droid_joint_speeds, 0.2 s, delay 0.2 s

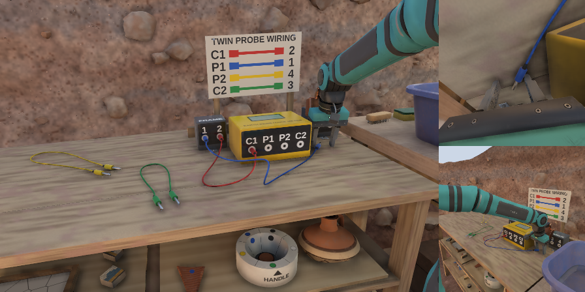R joints -7 -2 113 1 56 -3, 659 76 14, 20 4 -98, -16 99 1, 51. Camera -267 306 355, 93 11 -35, 10 -99 -5

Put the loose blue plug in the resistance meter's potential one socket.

[0.00, -0.01, -0.06, -0.05, 0.16, 0.46, 0.67]
